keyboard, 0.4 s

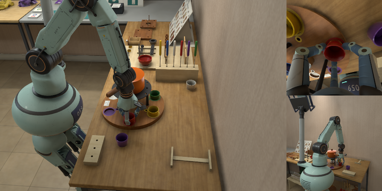R -93 831 892, 1 100 9, -91 4 -42, 47, tips 0 -32 146, 28 16 146, -27 15 146. Base. Camera 882, -2 62 79, 100 3 0

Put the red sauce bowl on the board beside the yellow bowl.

> f7 x14 thumb 0 -13 4 index 17 10 7 middle -16 9 7
